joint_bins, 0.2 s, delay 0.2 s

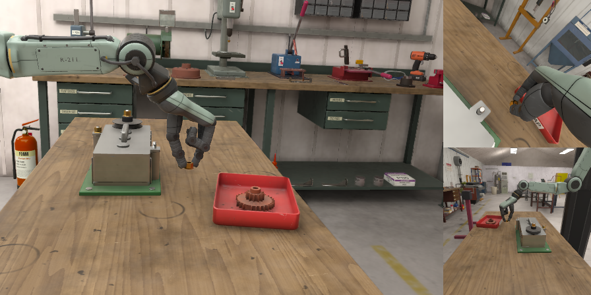R joints 74 15 78 12 -58 -21, 295 -560 70, 0 -1 -100, 55 -83 0, 2, tips 19 41 149, 21 71 151, 8 54 76, -13 52 67. Torso joints 834. Base. Camera -639 -775 364, 95 15 -26, 17 -98 6

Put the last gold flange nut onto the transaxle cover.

133 132 127 144 114 96 0 128 128 128 128 128 128 128 128 128 128 128 128 128 128 128 128
